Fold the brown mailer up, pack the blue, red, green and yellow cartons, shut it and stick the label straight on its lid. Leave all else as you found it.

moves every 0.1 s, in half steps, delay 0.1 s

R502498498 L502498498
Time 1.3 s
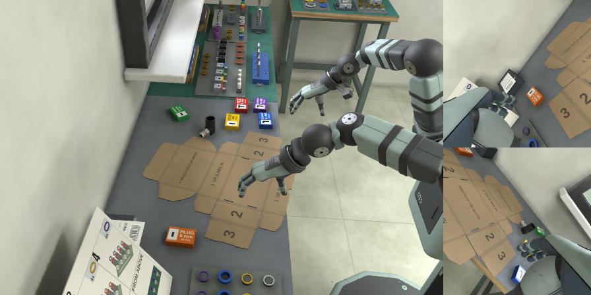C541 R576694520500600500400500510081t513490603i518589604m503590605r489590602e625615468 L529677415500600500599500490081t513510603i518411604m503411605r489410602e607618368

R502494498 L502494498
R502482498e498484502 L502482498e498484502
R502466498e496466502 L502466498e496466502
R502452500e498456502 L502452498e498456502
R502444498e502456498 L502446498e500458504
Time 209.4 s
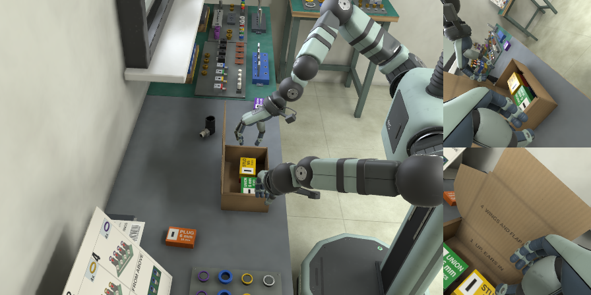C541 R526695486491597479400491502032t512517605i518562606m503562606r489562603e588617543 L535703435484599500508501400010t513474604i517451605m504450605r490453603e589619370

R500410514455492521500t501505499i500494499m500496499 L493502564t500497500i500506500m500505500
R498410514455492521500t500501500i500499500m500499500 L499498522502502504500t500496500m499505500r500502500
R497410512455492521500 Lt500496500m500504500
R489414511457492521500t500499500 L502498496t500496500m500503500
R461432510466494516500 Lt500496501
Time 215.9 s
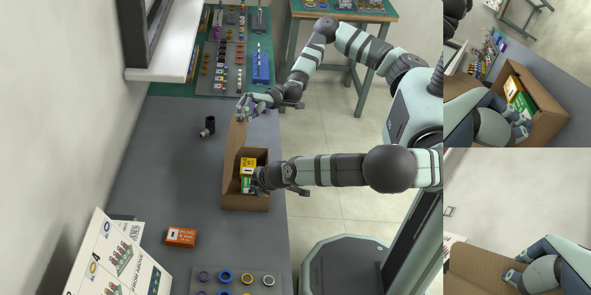C541 R520674482445547431433426503000t515533604i518543606m502540604r489538602e592647571 L532713447478598502503502400000t510468604i518462604m503460605r490458602e578623379

R510542499504500537500t502534478m502492495
R502548500504502537500t504534478i497475486 Li501495501
R498550500504502537500
R496552500502502534500
R494548499503502530500e497578471
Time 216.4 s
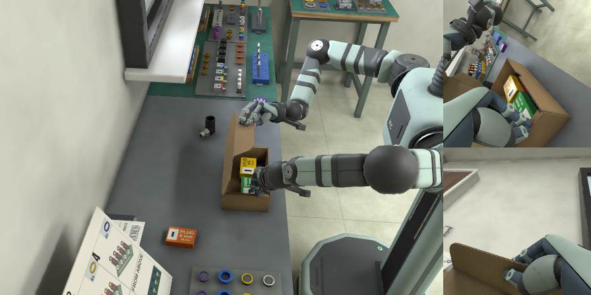C541 R523679482432526432463407502000t514534603i518543606m501543605r488542604e588665566 L533713446478598502503503400000t510467604i518462604m503460605r490458602e578623379

R492544501503500527500e506576479
R492542501503500525500e510570479 Le496510496
R494536501502500516500e508552483
hold
hold
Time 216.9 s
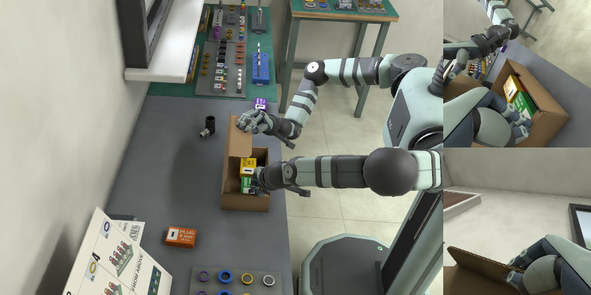C541 R522684481426506433491400501000t512533604i518541605m501545606r487547605e588681560 L533713446479598502503503400000t510467604i518462604m503460605r490458602e578624379

hold
R496512502500498480500t503520491i498488494m502493496r502493498 Li501496501
R496502502500498466500t500499500i500499500m500499500r500499500 Lt501497499
R498494502499498458500i500501500m500501500r500501500
R500486502499498456500
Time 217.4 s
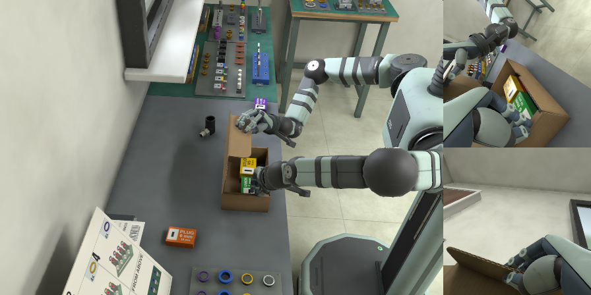C541 R522683482427512433483402501000t511531604i521540605m501545606r487547605e589679562 L533713447479598502503503400000t510467604i518462604m503460605r490458602e578624379

R500480500499498458500t501501500i499501500m500501500r501500499
R498478500499498460500t501500500i499501500
R494480499498498462500t501496500i499505500m500505499r500505499
R492480499498498464500t501492500i499514500m500509499r501507498
R492482499500498468500t501489500i499516498m501512499r502511497
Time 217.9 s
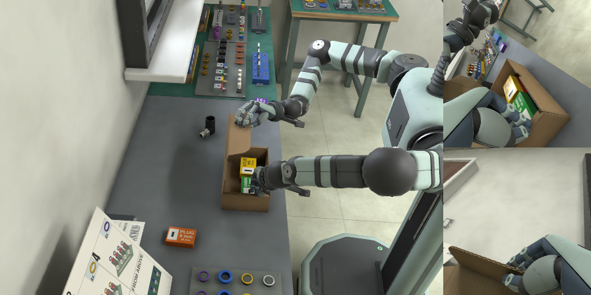C541 R521679482436536432449414503004t512530604i518545606m500548606r487550605e591664570 L533713447479598502503502400000t510468604i518463604m503460605r490458602e578624378

R492482499499500474500t501489500i499519496m502510499r502509498 Li501495501
R496488500500500484500t500493500i499508499m502506500 Lt500497499i501495501
Rt500497500i500502501m502502500 Li501495501
R500500500i500497502
Li502495501
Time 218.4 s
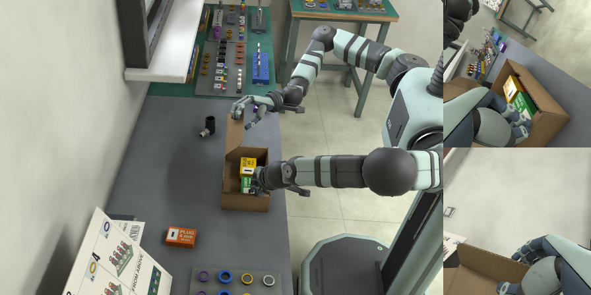C541 R520676482445548432433426503032t512518604i517564604m503561605r489562602e593654573 L533713447479598502503502400000t510468604i518463604m503460605r490458602e578624378

Rr500499500
hold
Li501494501
R502500496
hold
R500502498
hold
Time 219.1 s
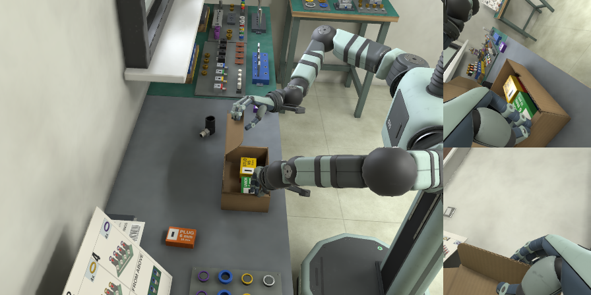C541 R520676482445548432433426503030t512518604i517561605m503561605r489561602e593654572 L533713447479598502503502400000t510467603i518462604m503460605r490458602e578624378

hold
R516486518 L501484494498498498500t500499499i502493502m500498500r500498500
R532474538498502498500e540490539 L499458492502494496500t500507500i503485503m500491501r499492501
R540468553497504492500 L493444491511480493500t500515500i502480502m500486501r500487500
R538474557496508481500 L490452485520466486500t500517501i501482501m500485500r500486500
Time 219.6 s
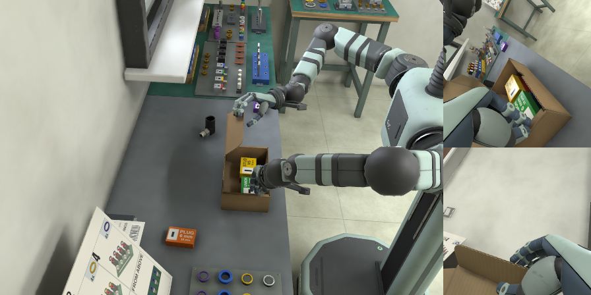C541 R522674485444548432432426504030t512518604i517561605m503561605r489561602e597653576 L532710446481598502505503400000t510468603i519458605m503457605r490456602e580622377

R528484554494514469500 L484468478524460483500t501512501i500484500m500487500
R516496550490520461500 L481480476526458481500i499492499r500492500
R510500550489522456500 L479486475526458481500t501501500i498496499
R510500552487522454500 L481486476524458481500i498500499
R512500554487524454500 L482486478524458481500t501499500
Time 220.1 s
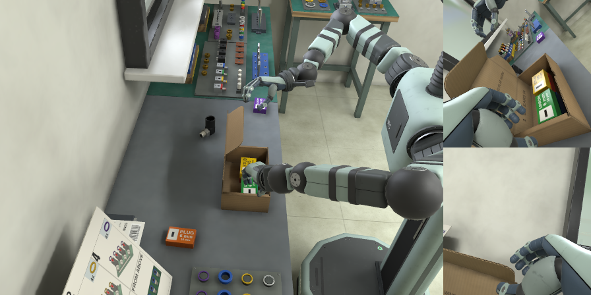C541 R529671500451558435416449519030t512518604i517561605m503561605r489561602e610642585 L528702441492598518541520411032t511484604i520438606m503440605r489440602e587627367

R512502556489524454500 L484486478524458483500
R505510559489522454500 L485488476526458483500i500501500
R497522562487520456500 L485488476526458481500t501499501i499501500
R477546560486512466500 L482488478524458481500
R457566555488504481500e487542509 L482486480524460481500t501499500
